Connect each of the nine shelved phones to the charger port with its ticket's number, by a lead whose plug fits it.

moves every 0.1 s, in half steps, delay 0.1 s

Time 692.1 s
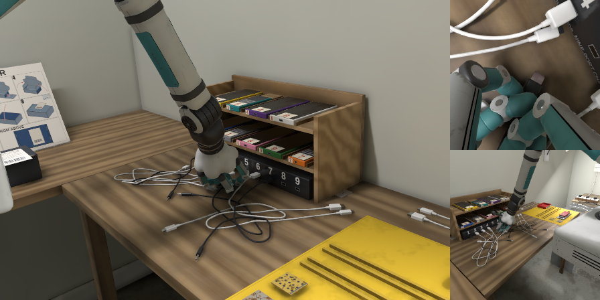C520 R491615502514589544572521434014t500483634i479506591m509511631r514500616l511490615e439471446

Rm496496496
hold
Rm496496496
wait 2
R499502497
hold
R499502497
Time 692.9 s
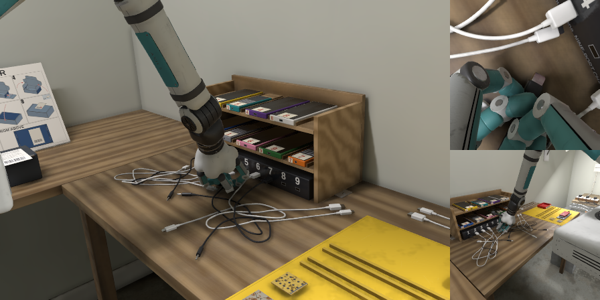C520 R491615502514589544572521434014t500485633i479506591m509512631r514501616l511490615e439471446

Rm496496496
R499500497
R499492497
R499482497
R499474497
R499474497
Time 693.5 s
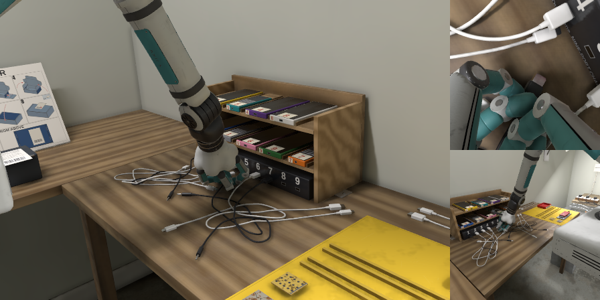C520 R491613502514589543572521434014t500485633i479506591m509513631r514501616l511490615e439470445

R501482498
hold
hold
hold
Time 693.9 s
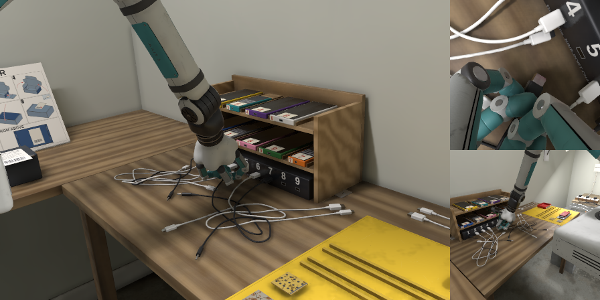C520 R492610502514589543572521434014t500485633i479506591m509513631r514501616l511490615e437468444

hold
hold
R498500499e504498505
Re511494509
Re515492511
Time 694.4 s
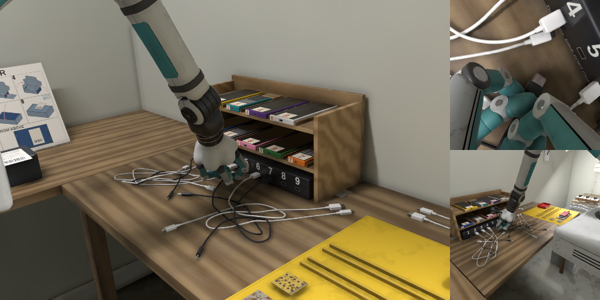C520 R491610502514589544572521434014t500485634i479506591m509513631r514501616l511490615e437468444

R499498497e515490511
Re514492508
Re510494506
R499498497
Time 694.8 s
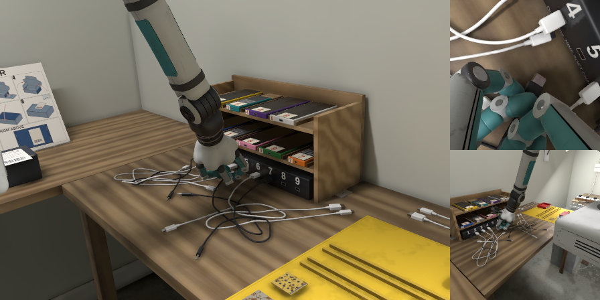C520 R491610502514589544572521434014t500485633i479506591m509513631r514501616l511490615e440465446

hold
hold
hold
hold
R497498496497500501500
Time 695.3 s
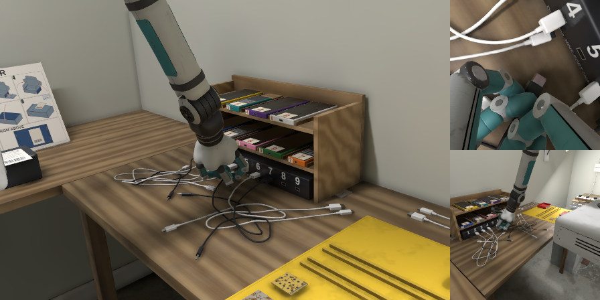C520 R491610502514589544572521434014t500485633i479506591m509513631r514501616l511490615e441465447

R496498495494500503500
R496496495491500504500
R497496498487500502500
R495498497486500501500
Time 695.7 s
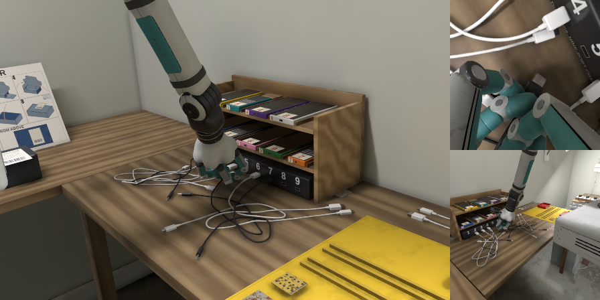C520 R491610501512592538572519433014t500485633i479506591m509513631r514501616l511490615e440465447

R495498497485500498500
R495498497486500497500
R495496497489500496500
R496498495491502495500
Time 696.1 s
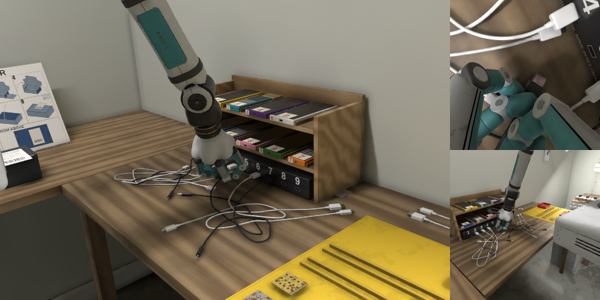C520 R490610501514595527572509432014t500485633i479506591m509513631r514501616l511490615e437464450

R495498497492502493500
R495498497492502493500
R495498497494502494500
R496498495496502495500
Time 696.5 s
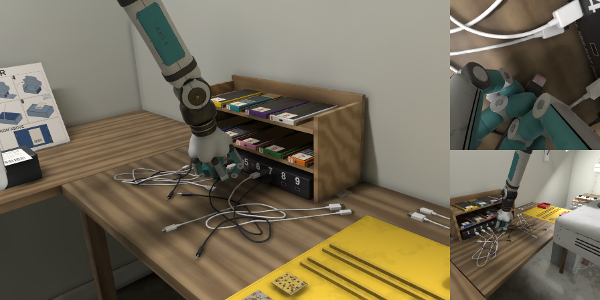C520 R489610501518596522572503430014t500485633i479506591m509513631r514501616l511490615e436463452

R496498495497500496500
R495498497500500496500
R495496497500502496500
R495496497
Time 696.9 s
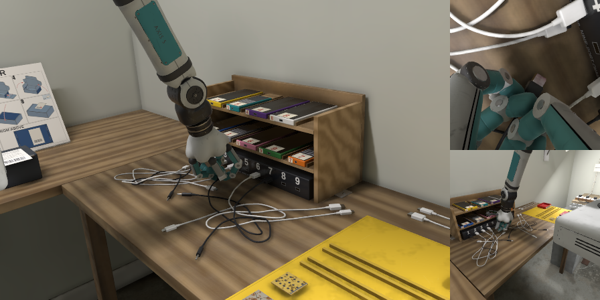C520 R488610500522595521571499430014t500485633i479506591m509513631r514501616l511490615e435463453

R495498497499502497500
R496498495502502497500
R496498495502502497500
R496498495
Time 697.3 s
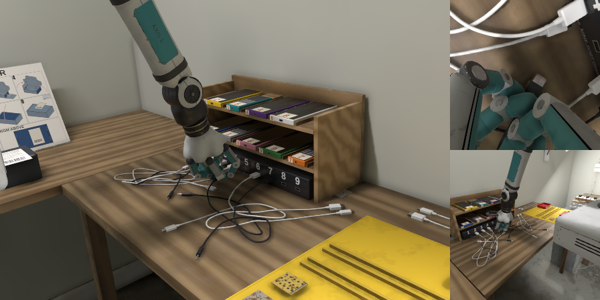C520 R488610500524595521570498429014t500485633i479506591m509513631r514501616l511490615e434462453

R495498497501502498500
R495498497504502497500
R496498495504502497500
R496498495
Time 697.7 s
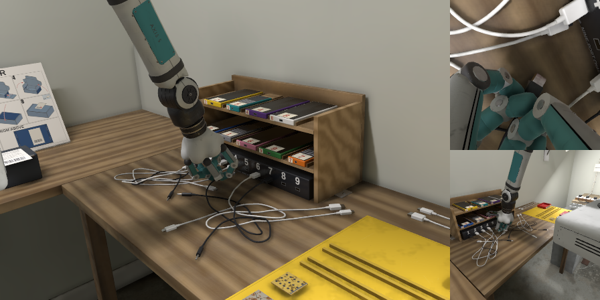C520 R487610500526594522569498428014t500485633i479506591m509513631r514501616l511490615e433462453

R496498495503502499500
R496498495504502497500
R496498495504502497500
R495498497503502499500
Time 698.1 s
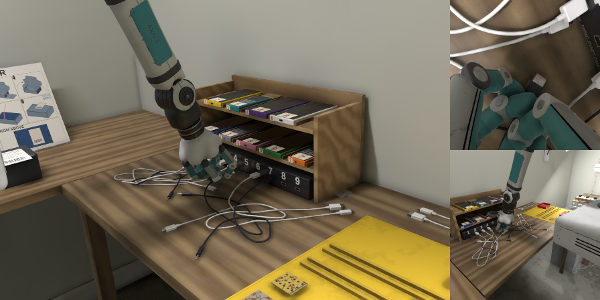C520 R486610499527593524568499427014t500485633i479506591m509513631r514501616l511490615e433461453

R495498497503502499500
R495496497504502497500
R496496495
R496498495503502499500
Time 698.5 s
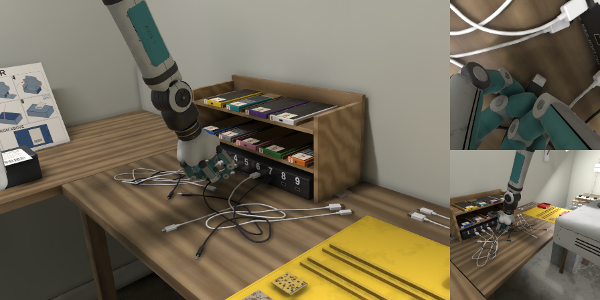C520 R485609499529592525567500426014t500485633i479506591m509513631r514501616l511490615e432460452

R495498497503502499500
R495498497503502499500
R496498495503502499500
R496498495505502498500
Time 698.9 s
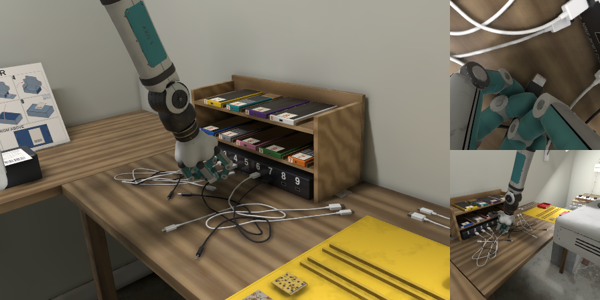C520 R484609499530592526566501425014t500485633i479506591m509513631r514501616l511490615e432460452

R496498495
R496498495504502500500
R495498497504502500500
R495498497504502500500
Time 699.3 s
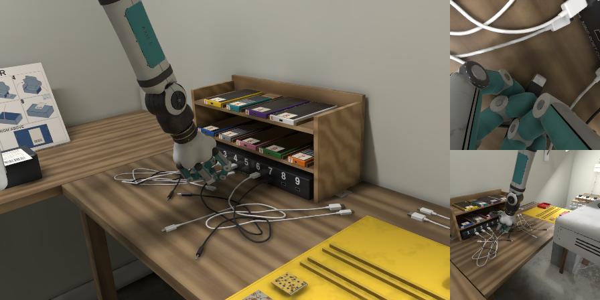C520 R483609498530591529565503424013t500485633i479506591m509513631r514501616l511490615e432460452

R495498497504502500500
R496498495504502500500
R496498495505502503500
R496498495505502503500
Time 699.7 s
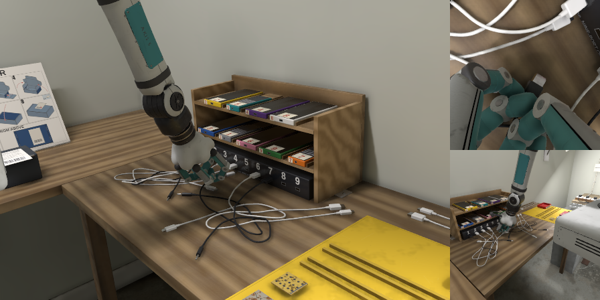C520 R482609498530590531563505423014t500485633i479506591m509513631r514501616l511490615e432460451

R496498495505502503500
R497498496507502504500
R497498496509502505500
R496498495508502507500
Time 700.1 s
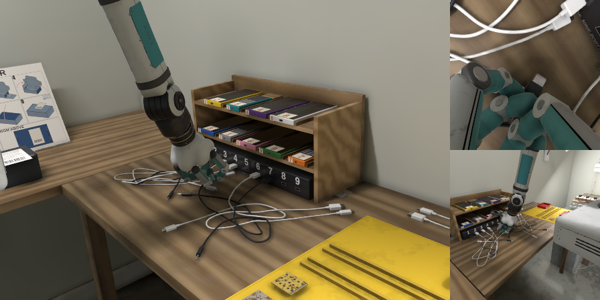C520 R482609498528589535562511422014t500485633i479506591m509513631r514501616l511490615e433460450

R496498495507502508500
R496498495505502507500
R496498495503502506500
hold
